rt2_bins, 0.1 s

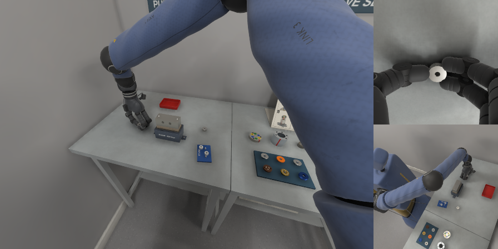R 674 288 4, 0 0 -100, -48 -87 0, 14, tips 0 -20 158, 15 17 159, -15 17 160. Base. Head 3 40. Camera 141 4 479, 76 4 -65, 5 -100 0

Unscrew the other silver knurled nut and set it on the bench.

0 128 128 128 128 128 128 255 128 129 127 128 128 128 128 126 127 128 128 128 128 128
